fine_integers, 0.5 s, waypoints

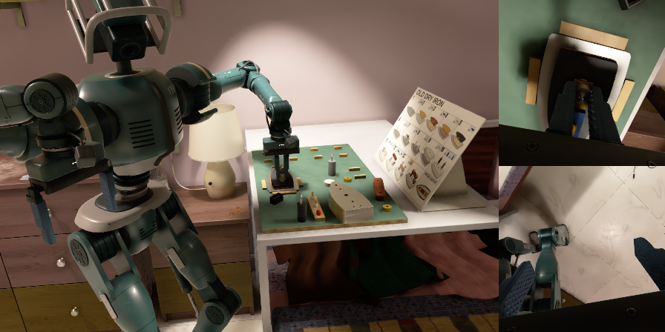R 307 -370 275, 0 0 -100, 0 -100 0, 110. L 266 364 62, 0 0 -100, -80 -60 0, 15. Base. Camera 901 -714 603, -53 76 -38, 83 56 -6
30703,-36981,27516,31409,7,13,11000,26592,36422,6242,-28132,13960,27,1517,0,0,0

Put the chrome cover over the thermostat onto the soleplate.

30712,-36975,27522,31406,8,14,11000,26586,36421,6829,-28132,13968,10,3017,-2,0,0
